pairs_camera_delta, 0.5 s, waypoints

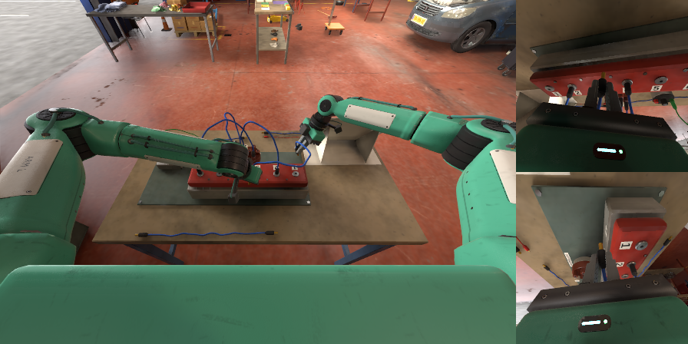R 175 -99 741, -38 63 67, 19 77 -61, 14. L -32 24 632, 15 26 96, -93 -29 22, 14. Base. Head 0 53. Camera 708, 0 -60 -80

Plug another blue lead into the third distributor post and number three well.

R: position x=-135 y=-41 z=+28 rotation rx=-1.3 ry=-12.0 rz=+5.0 grip=-14 | L: position x=+25 y=-44 z=+21 rotation rx=+11.9 ry=-7.6 rz=-14.7 grip=-14 | base forward=+0 left=+0 turn_left=+0.0
